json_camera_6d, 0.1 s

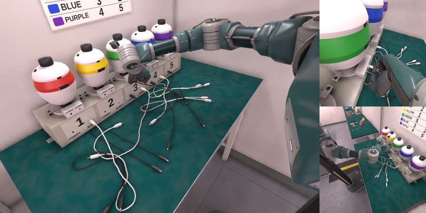R -119 -114 828, -36 58 73, 65 -41 64, 1, tips 16 35 106, 18 57 109, 6 45 62, -10 43 56, -22 42 51. Base. Camera 538, -3 -78 -62
{"arm": {"position": [-0.119, -0.114, 0.828], "rotation": [-0.671, -0.705, 0.230, 0.650, -0.410, 0.640], "gripper": 0.001, "thumb": [0.016, 0.035, 0.106], "index": [0.018, 0.057, 0.109], "middle": [0.006, 0.045, 0.062], "ring": [-0.010, 0.043, 0.056], "little": [-0.022, 0.042, 0.051]}, "base": [0.000, 0.000, 0.000]}

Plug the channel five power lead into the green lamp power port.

{"arm": {"position": [-0.126, -0.117, 0.831], "rotation": [-0.669, -0.707, 0.226, 0.649, -0.409, 0.642], "gripper": 0.000, "thumb": [0.021, 0.059, 0.090], "index": [0.024, 0.033, 0.090], "middle": [0.006, 0.045, 0.062], "ring": [-0.010, 0.043, 0.055], "little": [-0.022, 0.042, 0.051]}, "base": [0.000, 0.000, 0.000]}
